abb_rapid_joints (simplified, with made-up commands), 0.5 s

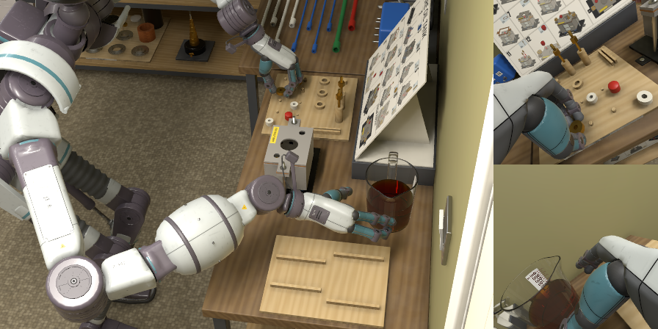R joints 82 56 -57 108 18 -46 129, 878 -229 942, 58 65 -50, 75 -67 0, 116, tips 22 -11 153, 30 126 155, 6 126 154. L joints 139 70 -121 137 47 -64 79, 593 253 886, -1 0 -100, -100 0 1, 19, tips 22 -38 153, 33 -78 154, 9 -76 154. Torso joints 379. Base. Camera 934 -1412 2238, -19 69 -70, 98 20 -7
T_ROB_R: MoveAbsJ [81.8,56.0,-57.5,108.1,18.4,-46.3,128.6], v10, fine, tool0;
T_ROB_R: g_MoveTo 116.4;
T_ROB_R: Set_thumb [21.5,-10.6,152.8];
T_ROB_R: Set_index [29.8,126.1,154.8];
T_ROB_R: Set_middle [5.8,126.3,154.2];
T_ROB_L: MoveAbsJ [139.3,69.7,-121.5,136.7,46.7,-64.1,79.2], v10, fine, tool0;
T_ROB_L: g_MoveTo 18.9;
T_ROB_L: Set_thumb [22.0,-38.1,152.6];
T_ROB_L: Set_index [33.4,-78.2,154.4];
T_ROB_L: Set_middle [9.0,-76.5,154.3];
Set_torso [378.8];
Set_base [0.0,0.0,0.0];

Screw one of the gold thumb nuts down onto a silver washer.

T_ROB_R: g_MoveTo 116.6;
T_ROB_R: Set_thumb [21.4,-10.4,152.9];
T_ROB_R: Set_index [29.8,126.6,154.6];
T_ROB_R: Set_middle [5.8,126.7,154.3];
T_ROB_L: MoveAbsJ [141.1,70.4,-119.7,137.1,50.0,-65.5,77.3], v50, fine, tool0;
T_ROB_L: g_MoveTo 3.6;
T_ROB_L: Set_thumb [22.0,-50.2,149.6];
T_ROB_L: Set_index [33.1,-71.8,153.1];
T_ROB_L: Set_middle [8.6,-70.1,152.2];
Set_base [0.0,0.1,0.0];
